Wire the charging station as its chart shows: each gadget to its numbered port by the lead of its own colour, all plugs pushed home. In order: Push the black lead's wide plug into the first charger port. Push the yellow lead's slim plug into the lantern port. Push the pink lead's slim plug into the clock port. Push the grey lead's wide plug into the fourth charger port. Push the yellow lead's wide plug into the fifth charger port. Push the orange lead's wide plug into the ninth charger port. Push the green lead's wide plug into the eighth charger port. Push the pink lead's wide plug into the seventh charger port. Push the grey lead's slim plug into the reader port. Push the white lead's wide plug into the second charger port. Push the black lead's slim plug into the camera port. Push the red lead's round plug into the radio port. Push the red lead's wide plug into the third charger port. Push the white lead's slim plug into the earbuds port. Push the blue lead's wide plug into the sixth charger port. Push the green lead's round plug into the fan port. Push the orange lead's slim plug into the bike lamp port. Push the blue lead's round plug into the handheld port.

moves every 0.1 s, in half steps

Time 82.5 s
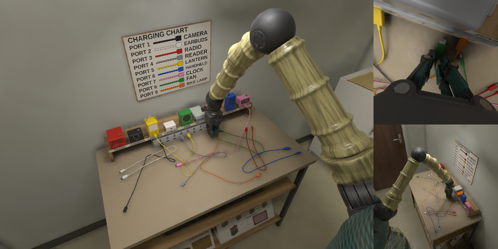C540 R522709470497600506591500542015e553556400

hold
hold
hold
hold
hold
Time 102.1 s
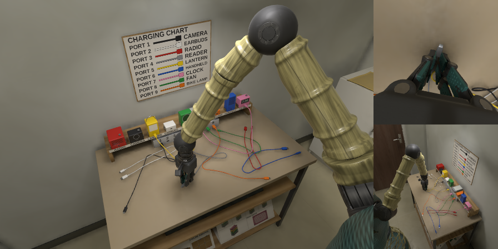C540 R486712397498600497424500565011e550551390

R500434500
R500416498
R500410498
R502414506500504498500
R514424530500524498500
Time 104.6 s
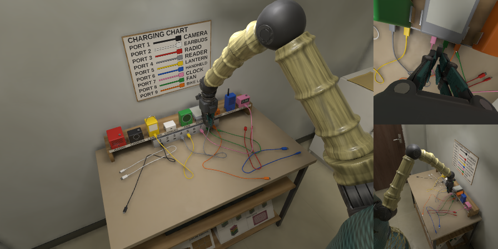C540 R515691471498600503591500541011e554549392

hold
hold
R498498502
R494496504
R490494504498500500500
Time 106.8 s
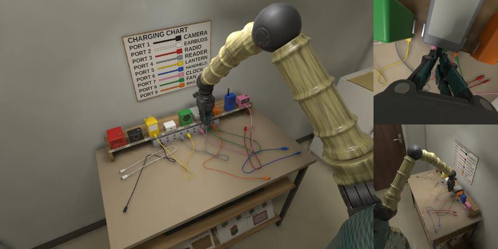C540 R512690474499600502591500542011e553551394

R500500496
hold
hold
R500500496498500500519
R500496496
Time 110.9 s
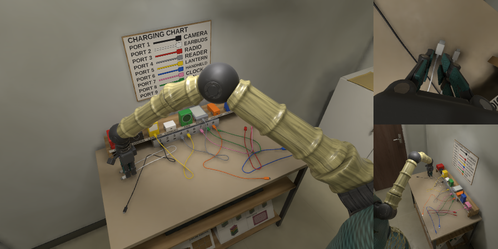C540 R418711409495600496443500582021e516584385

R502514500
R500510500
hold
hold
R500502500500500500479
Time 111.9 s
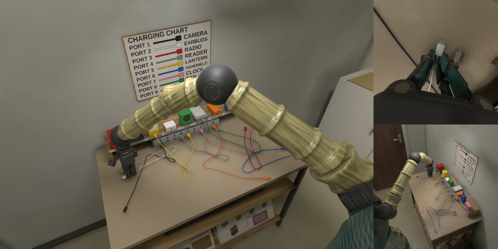C540 R418712409495600496444500583015e516584385

R502428500
R502414500
R500408500
R506410504500506498500
R530424518500530498500
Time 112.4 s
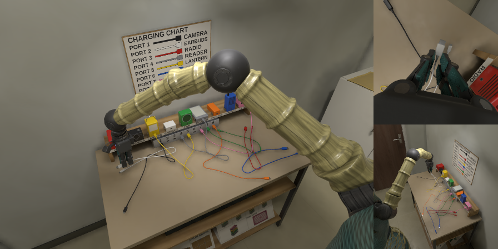C540 R419690410495600497445500584015e523573383

R556442535500556500500e536440477
R575468545500574500500e536444471
R583488551500584498500e528454468
R587500555500586498500e522462468
R587500555500586498500
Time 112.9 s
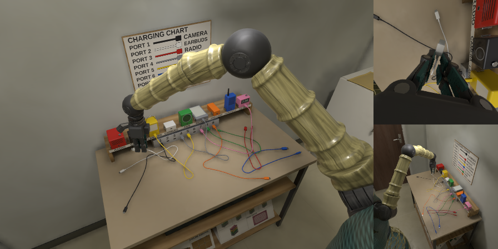C540 R438682422493600500509500600015e532559376

R589500553500588498500
R587498553502588498500
R587500553502586498500
R583504553500582498500
R567522547500568498500
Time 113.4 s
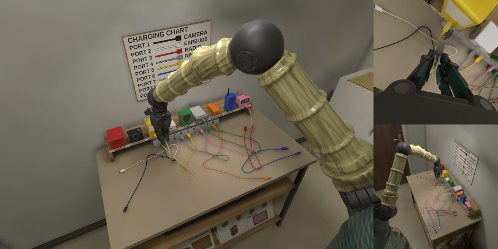C540 R462683437495600505579501562015e534554368

R545542539500550498500
R522552524502528498500
R506550514
R498544508
R496544506500500500500
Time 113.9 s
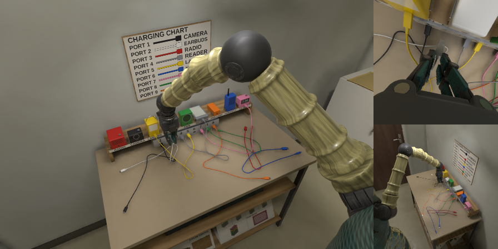C540 R468695444498600506591500541015e529560371

R496544508
R496544508
R496542506e482526514
R498538504e484524510
R498528504
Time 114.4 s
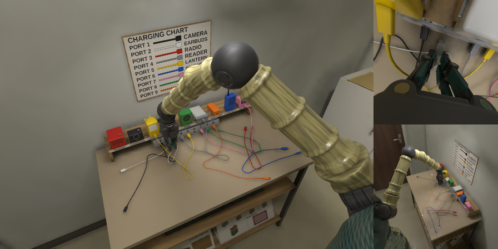C540 R467707446498600506591500541015e524567375

R498516502
R500508500
hold
hold
R500498500
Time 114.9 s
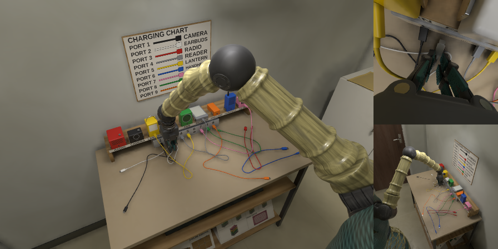C540 R466709446498600506591500541015e523569376

hold
hold
hold
hold
hold
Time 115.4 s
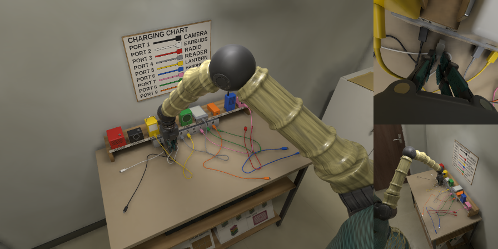C540 R466709446498600506591500541015e523569376

hold
hold
R500498502498500500500
R498498508
R498498510496500500500
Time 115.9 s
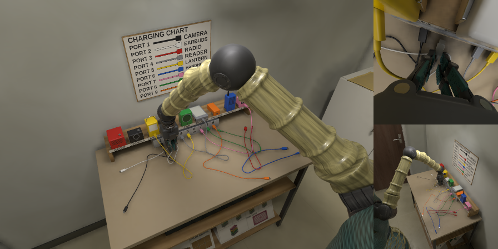C540 R466709447498600505591500541015e523569377

R498498510
R496498510
R496500510504500500500
R496502508508500502500
R496504508510500504500
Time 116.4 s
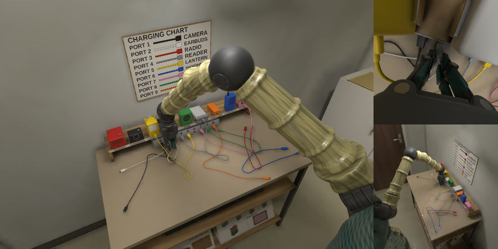C540 R465709450497600506591500541015e523570378

R494504512508500504500
R494502514506500502500
R494502514504500502500
R494500510
R494500512
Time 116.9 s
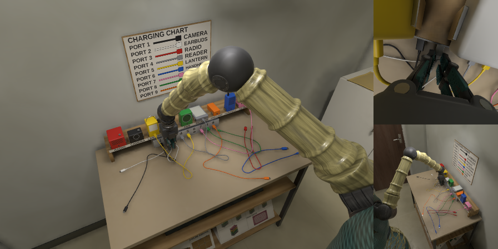C540 R465709451496600509591500541015e523570378

R500502502500500500500
hold
hold
R500502502502500500500
hold
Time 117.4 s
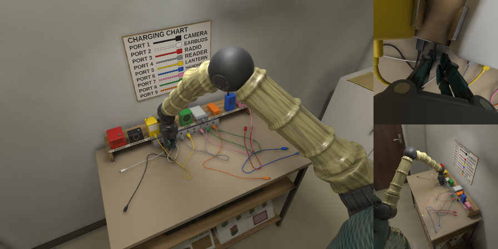C540 R465709451496599509591500541015e523570378

hold
R500500500
R500500498
hold
hold
R502500498500500500515
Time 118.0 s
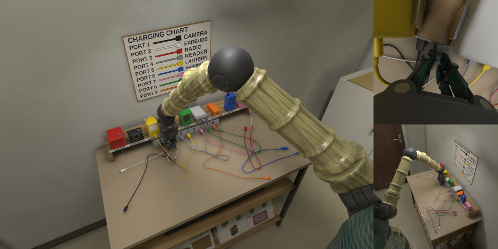C540 R465710451496599510591500541015e523570377

hold
hold
hold
R500488498
R500468498
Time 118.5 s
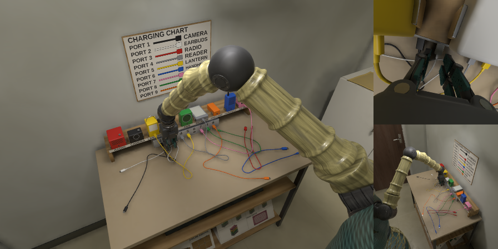C540 R465708451496599509591500541030e523569377

R500442498
R502422498
R500412494500496500500
R496408486500492500500
R485424464500472500500
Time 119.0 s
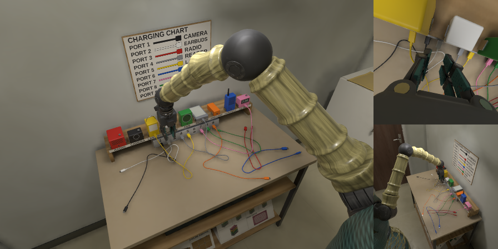C540 R464687448495599509589500546030e530559371

R467450434498444500500
R453478411498424498500
R447494405498416498500
R445498401498412498500
R447498401498414498500
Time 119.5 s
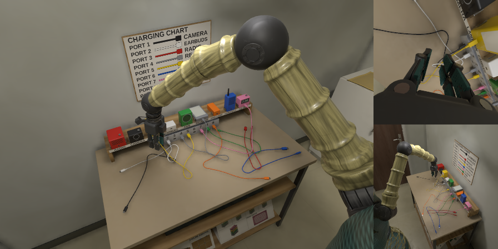C540 R452682424492600503535500594030e537552371

R447498401498414498500e504502512
R447500401498414498500e498506514
R449500401498414498500e496510516
R449500403498414498500
R449500403500414498500
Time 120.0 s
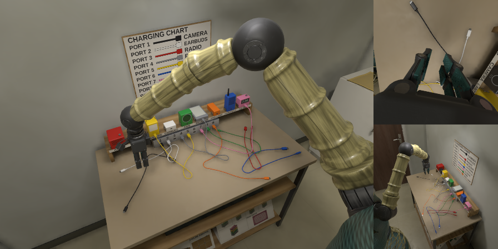C540 R438682397495600498456500590030e536554374

R447500401500414498500
R447500403500414500500
R449502403500414500500
R457518417500428500500
R467542438500448500500
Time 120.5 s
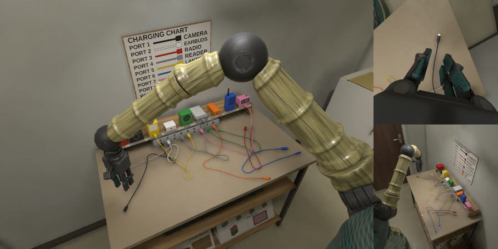C540 R425685373499600497407500536030e529562375

R481558464500468500500
R492558486
R500554498
R502552500
R502552500
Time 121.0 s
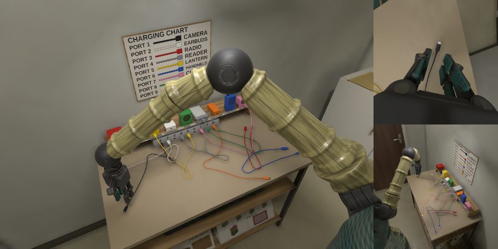C540 R424700370499600496404500528030e522570375

R500550500500500500500
R500538500
R500524500
R500512500
hold
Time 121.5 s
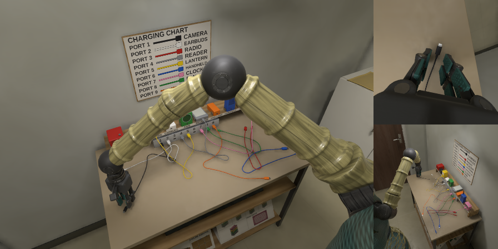C540 R424708370499600496404500527030e518575375

hold
hold
R500510502500494500488
R498518506500490500500
R498524506500492500500
R498520502500494502500
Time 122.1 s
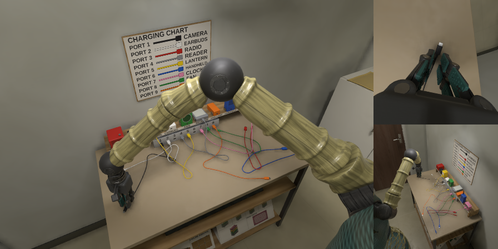C540 R423711371500600496403500523018e517577377

R500514498
R500510498500500500500
R500506500
hold
hold
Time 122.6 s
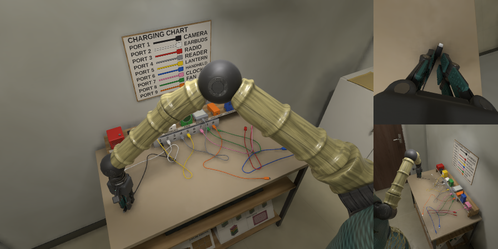C540 R423713371499600496402500522018e516579377

hold
hold
R502502500500500500482
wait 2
R500498500
R500480500
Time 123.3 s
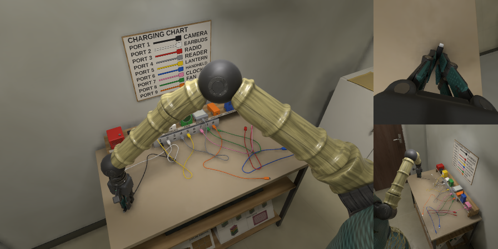C540 R423713371499600496402500522011e516579377

R500456498
R500430498
R500414500
R500408502
R500410504500506498500
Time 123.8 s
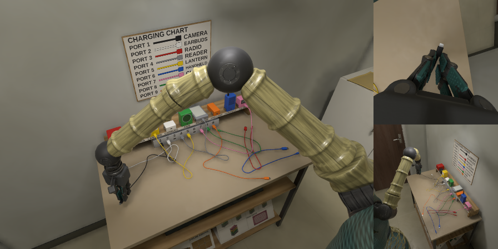C540 R423695371499600496402500522011e523569377

R504422522500532498500
R509440544500558498500
R513468558500576500500e516472476
R515488564500584500500e506480470
R515500564502586500500e498488472
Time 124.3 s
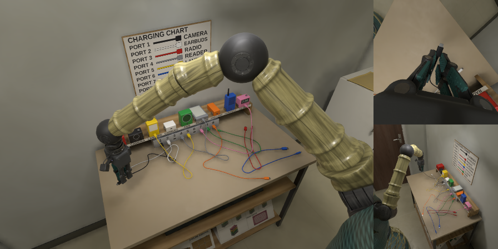C540 R426682383497600497428501569011e529561372

R513500564502586500500e496492474
R513500564502584500500e492496472
R515498564500586498500e490500472
R515498564500586498500
R515500564502586500500
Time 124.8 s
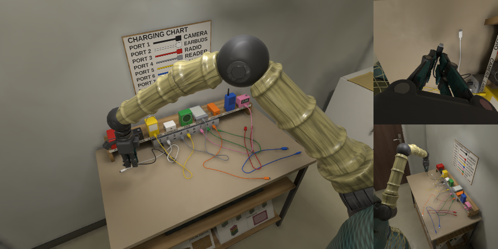C540 R429682401497600499500501600011e527560366

R513500564502584500500
R513500564502586498500
R513500566502586498500
R513504566502584500500
R509510568502578500500
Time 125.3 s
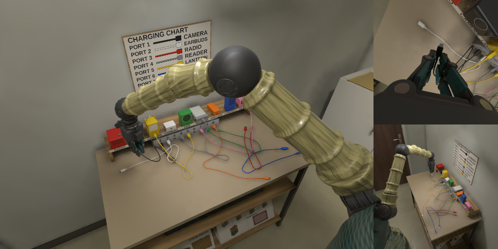C540 R433683419498600502572500569011e521564361

R503520566502564500500
R495530556500540500500
R491530540500518500500
R492522526
R496514512
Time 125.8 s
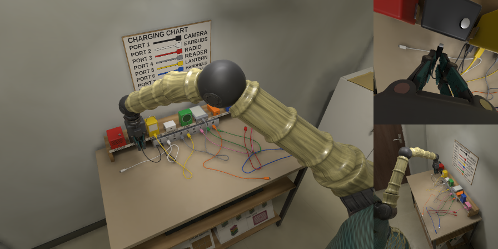C540 R432689432499600503591500541011e515574365

R498504504
R500500500
hold
hold
R498500500
R494498502
